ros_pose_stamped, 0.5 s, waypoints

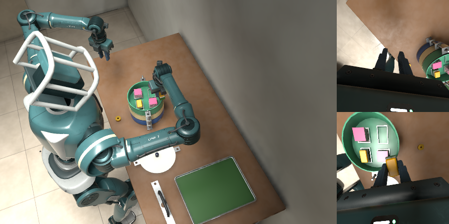R 452 -23 212, 6 19 -98, 95 -30 0, 26. L 364 326 228, 0 0 -100, 41 -91 0, 28. Base. Camera -53 -742 1435, 32 42 -85, 78 -62 -1
right_pose: {position: {x: 0.4520, y: -0.0229, z: 0.2123}, orientation: {x: -0.802, y: -0.589, z: -0.079, w: 0.061}}
right_gripper: {position: 0.0264}
left_pose: {position: {x: 0.3644, y: 0.3258, z: 0.2277}, orientation: {x: 0.978, y: 0.208, z: 0.000, w: 0.001}}
left_gripper: {position: 0.0276}
base: {forward: 0.0000, left: 0.0000, turn_left: 0.000}

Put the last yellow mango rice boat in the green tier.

right_pose: {position: {x: 0.4507, y: 0.0054, z: 0.2182}, orientation: {x: -0.780, y: -0.617, z: -0.082, w: 0.067}}
right_gripper: {position: 0.0251}
left_pose: {position: {x: 0.3642, y: 0.3257, z: 0.2273}, orientation: {x: 0.978, y: 0.208, z: -0.001, w: 0.001}}
